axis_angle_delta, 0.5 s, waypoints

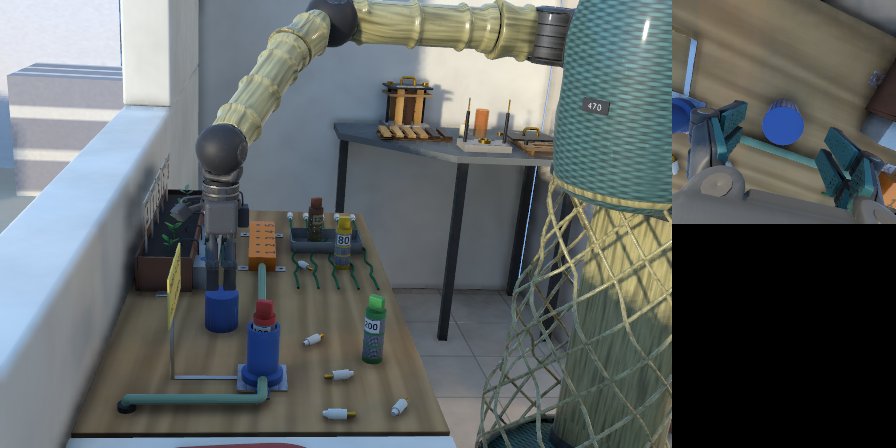R 923 -240 103, 0 1 -100, -47 -88 -1, 95. Camera 1538 829 633, -60 -73 -33, -79 62 6

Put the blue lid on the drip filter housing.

position: -0.3 0.3 -6.7; rotation: -0.86 -0.40 -0.30 0.1; gripper: 9.0
